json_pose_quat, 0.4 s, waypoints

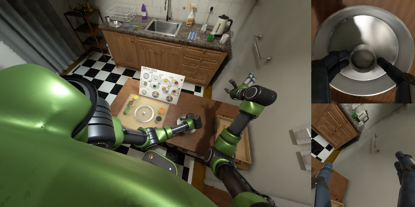R 718 -196 1251, 96 -3 -29, 24 -45 86, 126, tips 0 -75 146, 12 74 147, -12 74 147. L 510 -51 838, -1 0 -100, 91 42 -1, 57, tips 0 38 145, 12 -36 146, -12 -37 147. Base. Camera 94 32 1729, 45 25 -86, 49 -87 0
{"right": {"position": [0.718, -0.196, 1.251], "rotation": [0.322, 0.689, 0.412, 0.502], "gripper": 0.126, "thumb": [0.000, -0.075, 0.146], "index": [0.012, 0.074, 0.147], "middle": [-0.012, 0.074, 0.147]}, "left": {"position": [0.510, -0.051, 0.838], "rotation": [0.005, -0.539, -0.842, 0.002], "gripper": 0.057, "thumb": [0.000, 0.038, 0.145], "index": [0.012, -0.036, 0.146], "middle": [-0.012, -0.037, 0.147]}, "base": [0.000, 0.000, 0.000]}

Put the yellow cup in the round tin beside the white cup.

{"right": {"position": [0.719, -0.196, 1.250]}, "left": {"position": [0.511, -0.045, 0.874], "rotation": [0.003, -0.537, -0.843, 0.003], "gripper": 0.062, "thumb": [0.000, 0.041, 0.145], "index": [0.012, -0.039, 0.146], "middle": [-0.012, -0.040, 0.147]}}
